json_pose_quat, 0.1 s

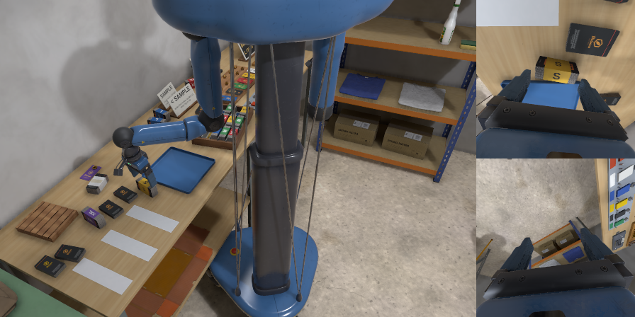R 396 -331 252, 30 -11 -95, 78 60 18, 94. L 43 485 78, 12 -12 -99, 71 70 0, 94. Base. Camera -1069 241 1040, 77 -9 -63, -14 -99 -3
{"right": {"position": [0.396, -0.331, 0.252], "rotation": [0.162, 0.445, 0.881, 0.020], "gripper": 0.094}, "left": {"position": [0.043, 0.485, 0.078], "rotation": [0.079, 0.385, 0.919, -0.031], "gripper": 0.094}, "base": [0.000, 0.000, 0.000]}

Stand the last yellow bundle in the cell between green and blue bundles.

{"left": {"position": [0.044, 0.485, 0.074], "rotation": [0.077, 0.385, 0.919, -0.031]}}
